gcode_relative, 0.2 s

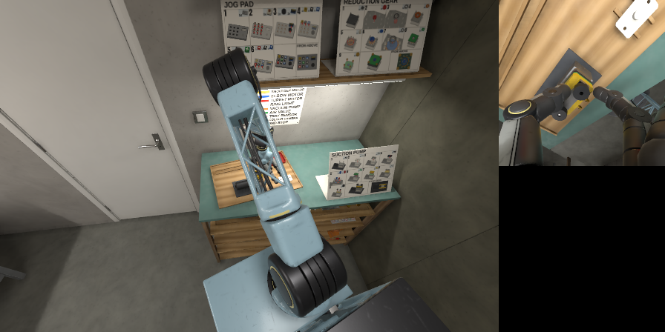R 653 -218 1033, -1 0 -100, -89 -46 1, 35, tips 0 -30 176, 30 125 157, 0 28 178, -30 124 157. Camera 10 169 1916, 59 -29 -75, -44 -90 0

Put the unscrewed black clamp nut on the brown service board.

G91 G1 X0.1 Y0.3 Z0.3 A0.0 B0.0 C0.0 S33.4
M100 (thumb) 0.0 2.8 0.1
M100 (middle) 0.0 -2.1 0.2
